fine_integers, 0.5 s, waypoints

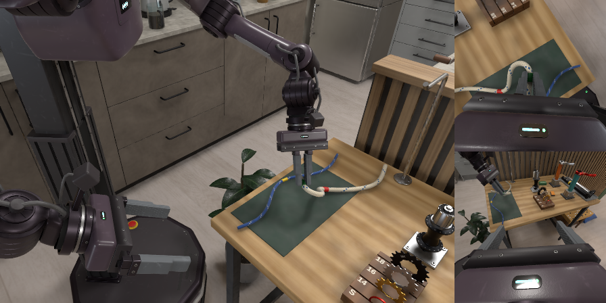R 285 -443 224, 83 33 -46, 42 -90 13, 110. L 541 -160 93, 9 -53 -84, -99 -15 0, 11. Camera 391 -772 643, -4 79 -61, 100 5 0
28545,-44320,22413,-24976,-6632,-15626,11000,54052,-15998,9285,20595,-17653,6045,1109

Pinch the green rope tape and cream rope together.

28545,-44341,22401,-24981,-6637,-15636,11000,62102,-8994,25296,22827,-15030,6915,43
